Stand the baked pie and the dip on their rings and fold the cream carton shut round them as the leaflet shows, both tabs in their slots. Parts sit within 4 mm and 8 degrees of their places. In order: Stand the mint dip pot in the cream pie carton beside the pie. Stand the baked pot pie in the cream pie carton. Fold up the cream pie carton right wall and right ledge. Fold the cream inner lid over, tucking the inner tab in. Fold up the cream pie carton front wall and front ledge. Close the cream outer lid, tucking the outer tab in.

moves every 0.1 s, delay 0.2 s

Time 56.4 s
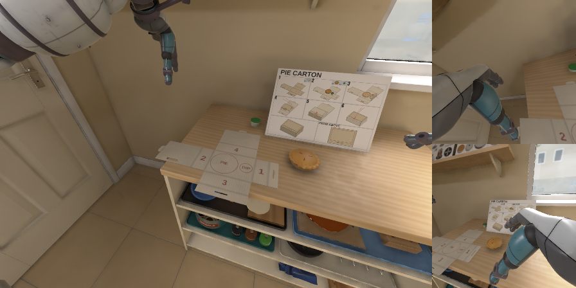C538 R603558305447575539530473591119t521486652i530630654m506630655e652550151 L464539395500600499508499400119t522514652i530370654m506370654e367525327 E525538

R502521520494501498500e504526530
R501521522494501498500e503525533
R499519523494501497500e502522535
R496519524494500497500e502518536
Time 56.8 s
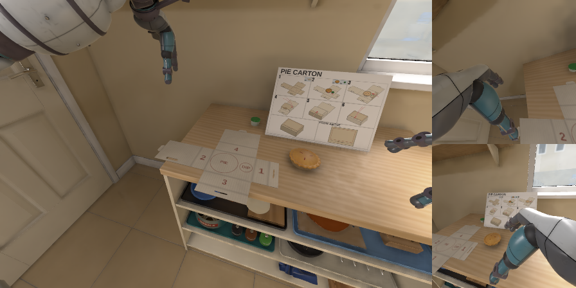C538 R604566313448578534531480593119t521486652i530630654m506630655e653561164 L464538395500600499508499400119t522514652i530370654m506370654e367524326 E525538

R494517524494500496500e501516538
R492515524494500495500e500513539
R491514524494500495500e499509541
R490513524494500494500e499506540
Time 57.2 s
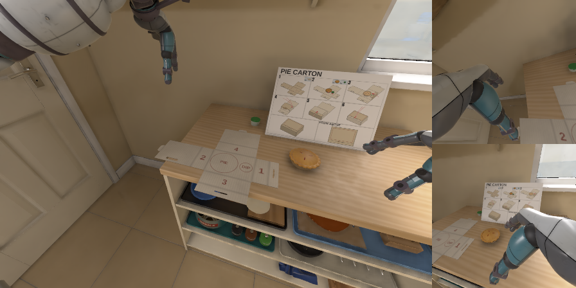C538 R603574323452583526531488594119t521486652i530630654m506630655e654569180 L464538395500600499508499400119t522514652i530370654m506370654e367524326 E525538

R490511524494500494500e498505540
R489508523495500493500e498501537
R488507522495500493500e497499537
R488505520495500493500e496497536
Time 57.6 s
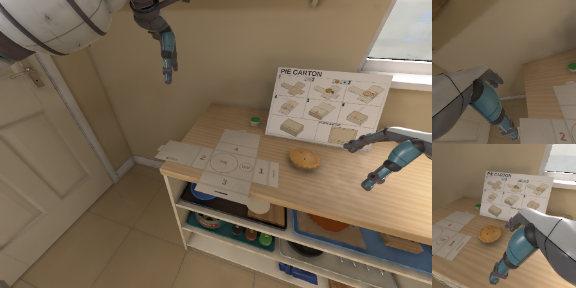C538 R599580333458589518530494595119t521486652i530630654m506630655e653571197 L464538395500600499509499400119t522514652i530370654m506370654e367524326 E525538

R488504520496500493500e496495535
R488503519496500492500e495493535
R489502518496500492500e494493533
R490500517497500492500e494491530
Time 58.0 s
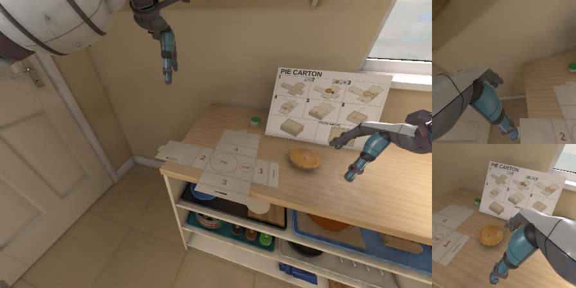C538 R595582342467594512529498596119t521486652i530630654m506630655e652569213 L464538395500600499508499400119t522514652i530370654m506370654e367524326 E525538

R490500515497500492500e494491529
R491499514497501492500e494490527
R491498514497501493500e494489526
R492497513498500493500e494489523
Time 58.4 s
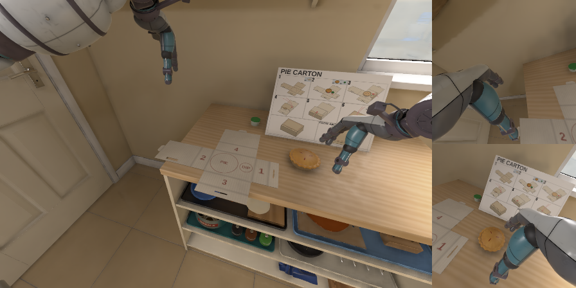C538 R591583349478597506529500596119t521486652i530630654m506630655e649565225 L464538395500600499508499400119t522514652i530370654m506370654e367524326 E525538

R494498511498500493500e494490521
R494497509498501494500e494490519
R494497509499501494500e495492516
R495497508499501494500e495491515
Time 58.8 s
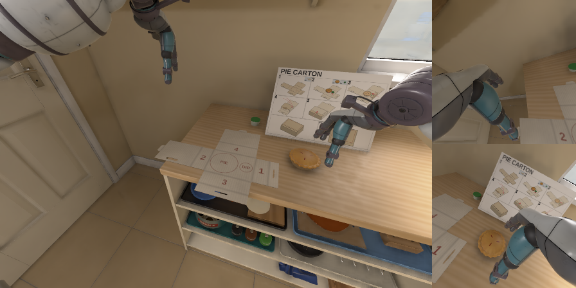C538 R588582354488599503530501595119t521486652i530630654m506630655e647561234 L464538395500600499508499400119t522514652i530370654m506370654e367524326 E525538

R496497507499501495500e496491513
R496497506499500496500e496492511
R497497505499500496500
R498498504
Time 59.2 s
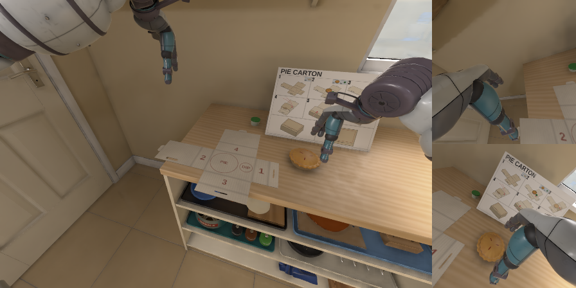C538 R587580357495600501532501595119t521486652i530630654m506630655e645557240 L464538395500600499508499400119t522514652i530370654m506370654e367524326 E525538

R498498503500500498500
R499498502500500498500
R499499501
hold
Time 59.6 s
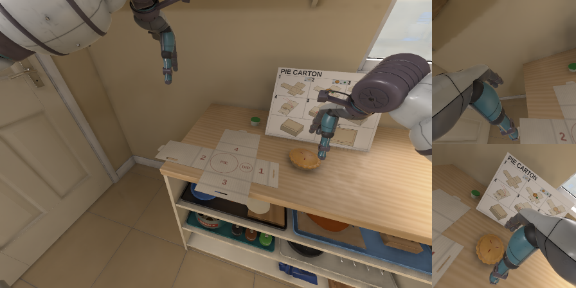C538 R586580359499600500532500595119t521486652i530630654m506630655e644556243 L464538395500600499508499400119t522514652i530370654m506370654e367524326 E525538

hold
R500504500 L507503503500501500500t500499500i500501500m500501500
R500509500 L516507508500503500500t500496501i500504501m500505500
R501515500 L530513514500505500500t500492501i500508501m500508500
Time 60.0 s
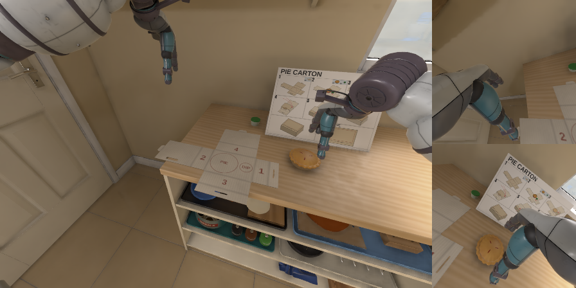C538 R586581359500600500532500595119t521486652i530630654m506630655e644556243 L466539396500600499507499400119t522513652i530371654m506370654e367524327 E525538

R501519500e501505497 L541518519500507500500t500490501i500510501m500511500
R500517500 L548520522501508500500t500489500i500510500m500511500
R500512500 L549521523501508500500t500489500i500510500m500511500e533502522
R500505500 L550521523501509500500t500489500i500510500m500511500e534502521
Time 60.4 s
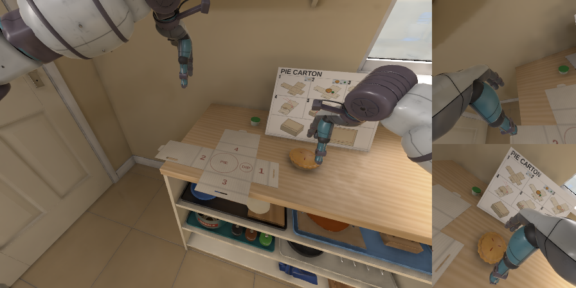C538 R586587359500600500532500595119t521486652i530630654m506630655e644558242 L481545402500600499498499400100t522502653i530382655m506381654e378525335 E525538

L550521523501509499500t500489500i500511500m500511500e535503520
L550522523501508499500t500494500i500504500m500505500e536506519
L550522523501508499500t500496500i500503500m500505500e538505518
L550522523501509499500t500499500m500501500
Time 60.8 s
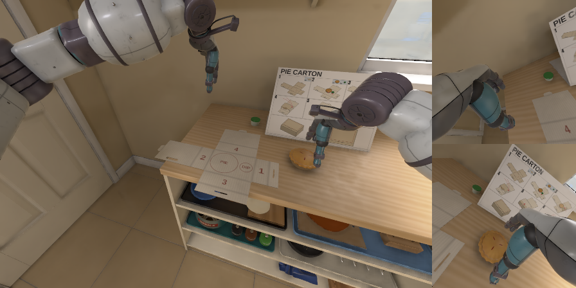C538 R586588359500600500532500595119t521486652i530630654m506630655e644559242 L503554412499600499486499401076t522490653i530394655m506394654e394526344 E525538

L550521523501509500500t500492500i500506500m500503500
L549522523501508500500t500498500i500502500
L548524522502508499500t500497500i500501500
L544529521502508499500t499502500e536512509
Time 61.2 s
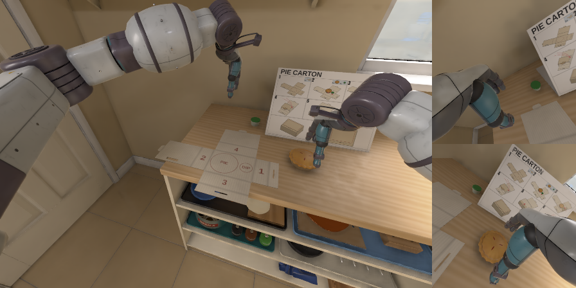C538 R586589359500600500532500595119t521486652i530630654m506630655e644559242 L524564421499600498473498404068t522485653i530398655m506396654e413530351 E525538

L540535519501507499500e533513507
L534540516501506499500e530517506
L528542513501505499500t500501500e524520504
L520532510502503499500e517516502
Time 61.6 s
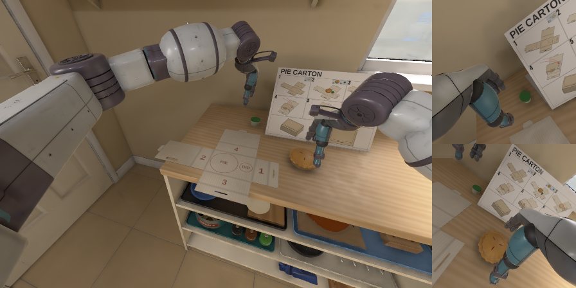C538 R586588359500600500532500595119t521486652i530630654m506630655e644559242 L541578429499600499463498407070t521487653i530397655m506397654e429535354 E525538

L513522506502502499500e511512501
L505510503501501499500e503505500
hold
hold
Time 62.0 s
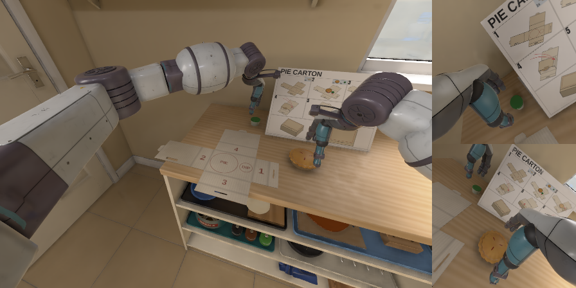C538 R586588359500600500532500595119t521486652i530630654m506630655e644559242 L548589432500600500460499409070t521487653i530397655m506397654e435540355 E525538

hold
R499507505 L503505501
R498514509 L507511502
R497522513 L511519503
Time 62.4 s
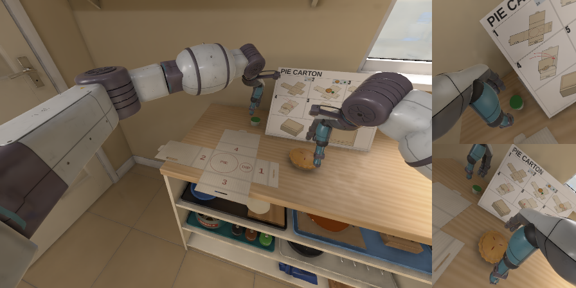C538 R586589360500600500532500595119t521486652i530630654m506630655e644560242 L548589432500600500460500408070t521487653i530397655m506397654e435540355 E525538

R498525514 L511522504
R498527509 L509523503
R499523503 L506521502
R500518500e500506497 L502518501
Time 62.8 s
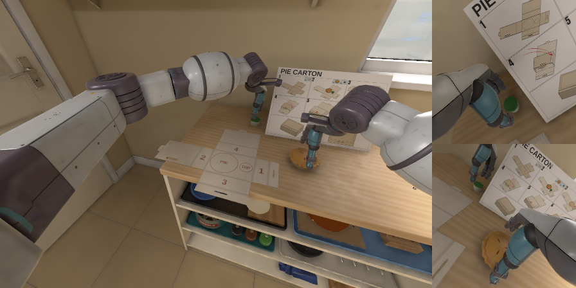C538 R585599364500600499532501595119t521486652i530630654m506630655e641565245 L552598433500600500460499408070t521487653i530397655m506397654e439545354 E525538

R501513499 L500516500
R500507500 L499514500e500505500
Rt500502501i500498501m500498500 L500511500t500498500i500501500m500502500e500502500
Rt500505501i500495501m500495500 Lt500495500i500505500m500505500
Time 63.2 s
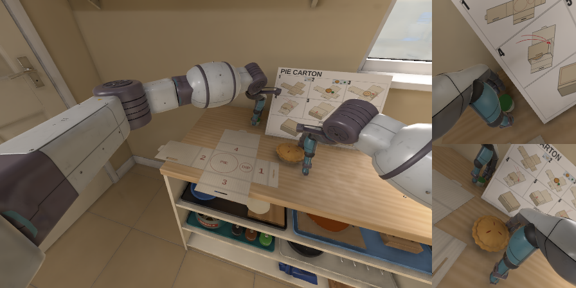C538 R585605365500600500532500595119t521486652i530630653m506630655e641567244 L553605433500600500460500408070t521487653i530397655m506397654e440548354 E525538

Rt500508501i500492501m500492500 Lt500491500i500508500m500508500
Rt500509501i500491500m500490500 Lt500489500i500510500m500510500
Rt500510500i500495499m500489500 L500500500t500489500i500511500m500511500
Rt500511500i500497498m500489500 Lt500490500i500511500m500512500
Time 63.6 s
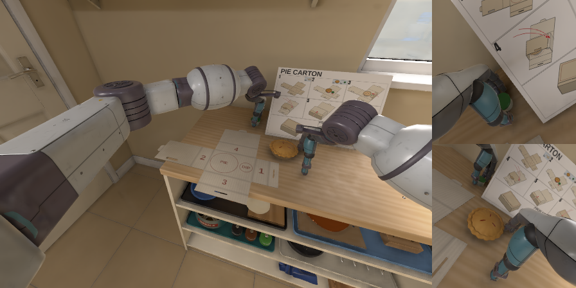C538 R585605365500600500532500595106t522494653i530619657m506622654e641567244 L553606433500600500460500408055t521479653i530404655m506405655e440548355 E525538

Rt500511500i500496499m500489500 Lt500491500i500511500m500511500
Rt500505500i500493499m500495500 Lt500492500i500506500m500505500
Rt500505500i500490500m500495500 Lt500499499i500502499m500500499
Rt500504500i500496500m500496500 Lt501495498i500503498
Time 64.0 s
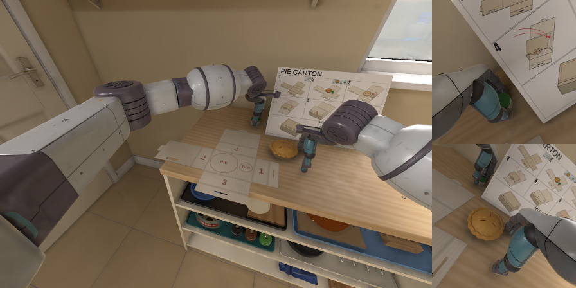C538 R585605365500600500532500595085t522507653i530613655m506610654e641567244 L553606433500600500460500408038t521472654i530414655m506415655e440548354 E525538

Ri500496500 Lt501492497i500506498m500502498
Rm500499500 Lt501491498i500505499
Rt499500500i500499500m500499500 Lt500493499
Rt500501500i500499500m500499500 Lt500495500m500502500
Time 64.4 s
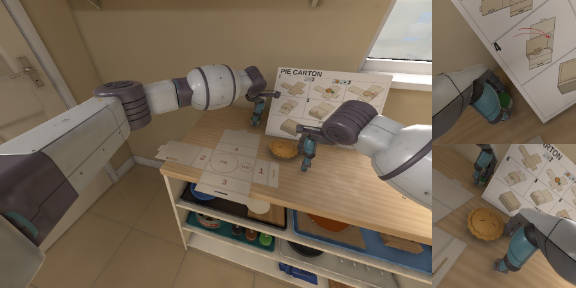C538 R585605365500600500532500595076t522510653i530606655m506606654e641567244 L553606433500600500460500408037t522471653i530414654m506414654e440548354 E525538

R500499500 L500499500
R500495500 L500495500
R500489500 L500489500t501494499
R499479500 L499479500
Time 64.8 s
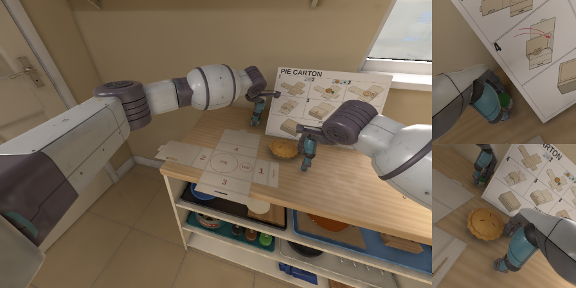C538 R585604365500600500532500595075t521511653i530605655m506605655e641567244 L553606433500600500460500408038t521472653i530414654m506414654e440548354 E525538

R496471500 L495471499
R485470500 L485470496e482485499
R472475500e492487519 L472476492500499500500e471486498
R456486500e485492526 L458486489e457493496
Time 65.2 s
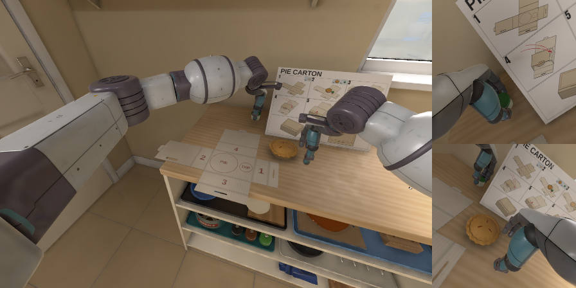C538 R582594365500600500532500595074t521511653i530605655m506605655e640563247 L550595433500600500460500408038t521472653i530414655m506414654e436543355 E525538

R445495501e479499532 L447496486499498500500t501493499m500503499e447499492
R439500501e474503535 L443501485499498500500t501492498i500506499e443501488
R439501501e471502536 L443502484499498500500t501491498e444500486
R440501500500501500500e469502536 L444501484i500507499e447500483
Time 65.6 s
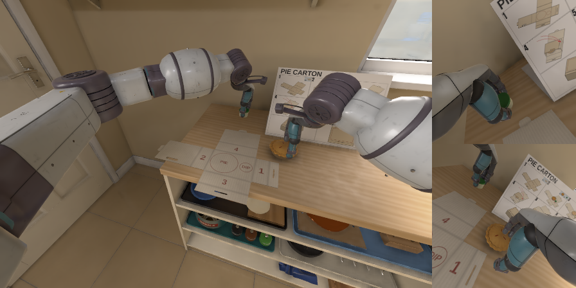C538 R561590365500600500532500595074t521511653i530605655m506605655e633561259 L530591427500600501462501407037t521472653i530414655m506414654e416542352 E525538

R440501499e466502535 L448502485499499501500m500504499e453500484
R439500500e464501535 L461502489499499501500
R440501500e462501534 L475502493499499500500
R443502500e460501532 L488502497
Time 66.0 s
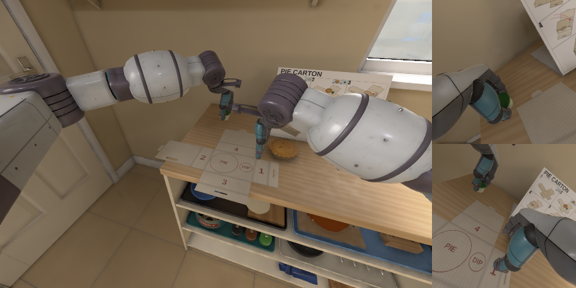C538 R535591366500600500533500594074t521511653i530605655m506605655e619562275 L509592422500600501464501407037t521472653i530415655m506415654e396542345 E525538

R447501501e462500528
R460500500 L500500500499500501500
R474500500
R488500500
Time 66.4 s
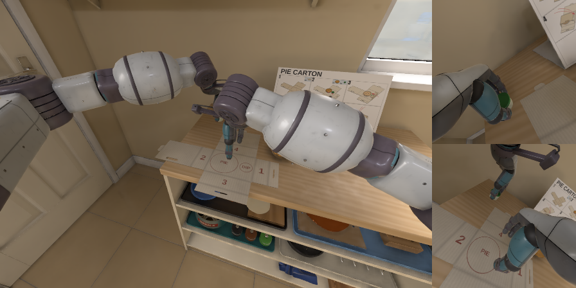C538 R513591366500600500533500594074t521511653i530605655m506605655e604562286 L506592421500600500464500407037t521472653i530415655m506415654e393542344 E525538

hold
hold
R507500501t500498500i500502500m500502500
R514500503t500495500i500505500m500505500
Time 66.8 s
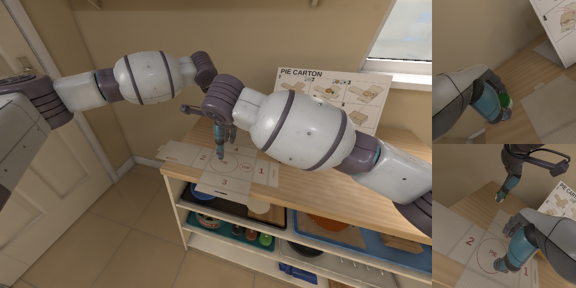C538 R510591366500600500533500594074t521511653i530605655m506605655e601563288 L506592421500600500464500407037t521472653i530415655m506415654e393542344 E525538

R526499505t500491500i500509500m500509500
R537499507t500489500i500510500m500511500e524497484
R544499508t500488500i500511500m500511500e528496481
R545499509t500489500i500510500m500511500e527498480
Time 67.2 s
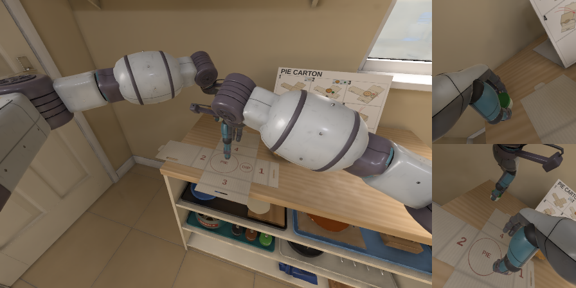C538 R520591368500600500533500595091t521503653i530614655m506614655e608562283 L506592421500600500464500407037t521472653i530415655m506415654e393542344 E525538

R545500509t500489499i500511500m500511500e526498479
R545499509t500491499i500509499m500510500
R546499509
R546500508
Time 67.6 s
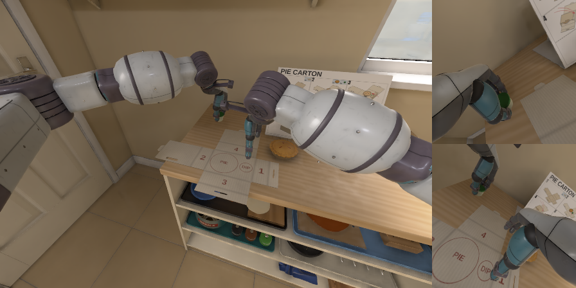C538 R539591371500600500533500595119t521489653i530628654m506628655e619561275 L506592421500600500464500407037t521472653i530415655m506415654e393542344 E525538

R545500508e521496480
R544499509
R544499509
R540499508
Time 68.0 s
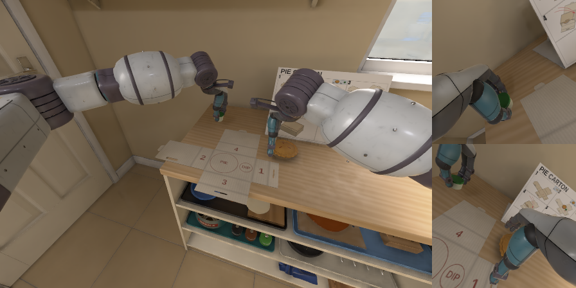C538 R559590375500600500533500595119t521486652i530630653m506630655e627560266 L506592421500600500464500407037t521472653i530415655m506415654e393542344 E525538

R530500506
R519500504
R510500502
hold
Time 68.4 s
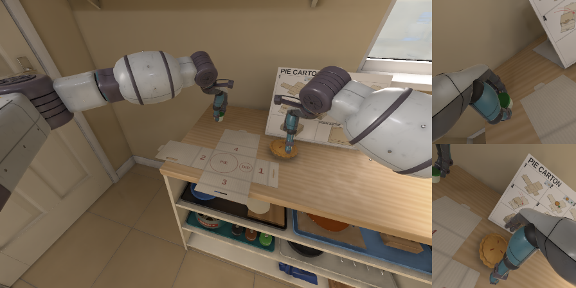C538 R572590377500600500533500595119t521486652i530630653m506630655e631560261 L506592421500600500464500407037t521472653i530415655m506415654e393542344 E525538

hold
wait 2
R500500500500499500500
hold
hold
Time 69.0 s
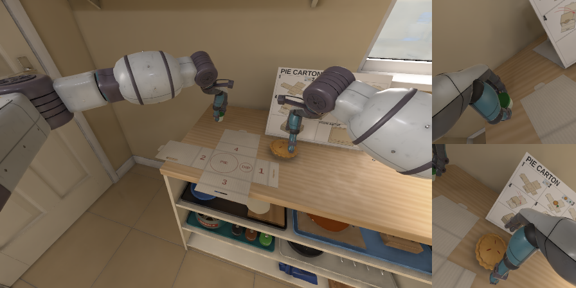C538 R573590377500600500533500595119t521486652i530630653m506630655e632560261 L506592421500600500464500407037t521472653i530415655m506415654e393542344 E525538

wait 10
R497506501
R494513503e497503503
R493520504 L500500500
R494523504
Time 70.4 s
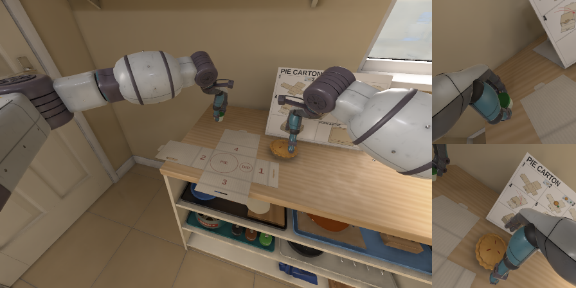C538 R572592378500600500532500595119t521486652i530630653m506630655e631561261 L506592421500600500464500407037t521472653i530415655m506415654e393542344 E525538

R496524502
R499521501
R500516500
R500512499
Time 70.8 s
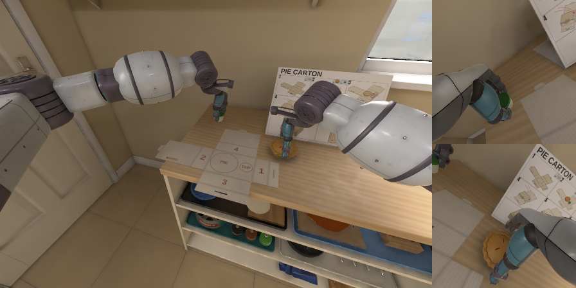C538 R570601379500600500532500595119t521486652i530630653m506630655e630566261 L506592421500600500464500407037t521472653i530415655m506415654e393542344 E525538

hold
R500502500
hold
Rt500508501i500494501m500496500
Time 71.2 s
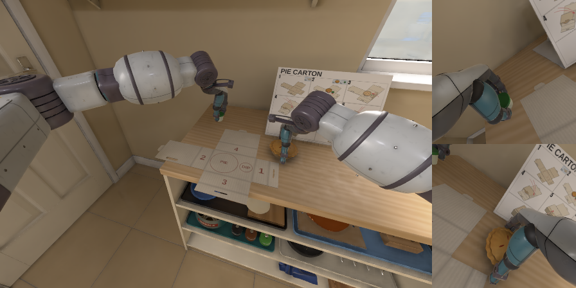C538 R570605379500600500532500595119t521486652i530630653m506630655e630568261 L506592421500600500464500407037t521472653i530415655m506415654e393542344 E525538

Rt500511501i500491501m500493500
Rt500513501i500489501m500490500
Rt500499500i500490500m500489500
Ri500497500m500489500
Ri500502500m500489500
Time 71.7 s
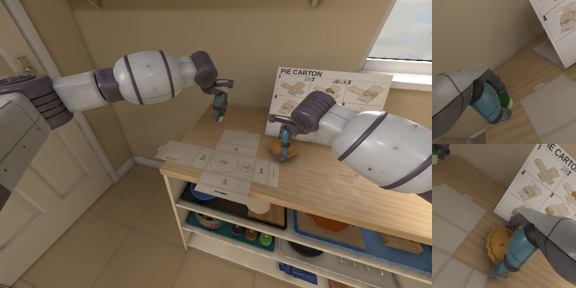C538 R570605379500600500532500595104t521497653i530620655m506622655e630568261 L506592421500600500464500407037t521472653i530415655m506415654e393542344 E525538

Rm500489500
Rt500505501i500496500m500502500
Rt500509502i500492501m500503500
Rt500513502i500490501m500503500
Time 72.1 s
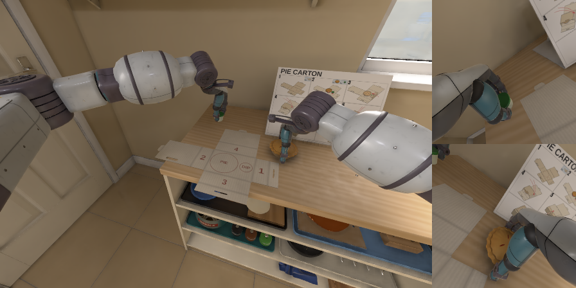C538 R570605379500600500532500595104t522491653i530621655m506609655e630568261 L506592421500600500464500407037t521472653i530415655m506415654e393542344 E525538

hold
hold
R500495500i500493501m500499500
R499489500e501491502
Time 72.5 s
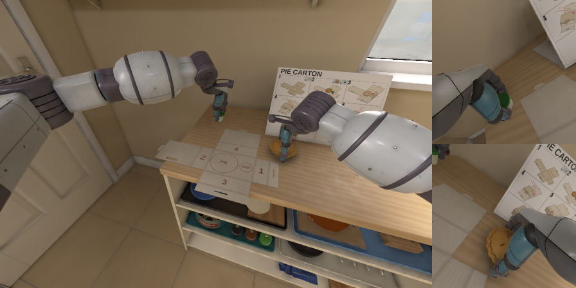C538 R570605379500600500532500595097t521497654i530616655m506613655e630568261 L506592421500600500464500407037t521472653i530415655m506415654e393542344 E525538

R493480499i499492501
R486474496
R474475493
R463480491
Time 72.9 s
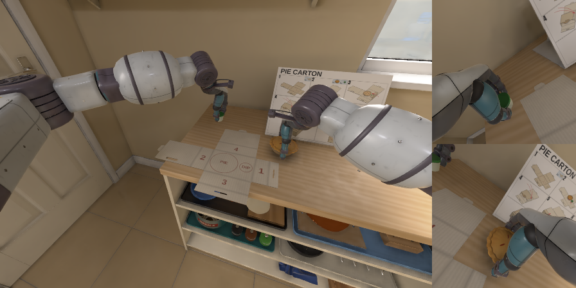C538 R567598378500600500532500595096t521498654i530615655m506613655e629564263 L506592421500600500464500407037t521472653i530415655m506415654e393542344 E525538

R454487490e484493520
R449494488
R448497487
R447499487
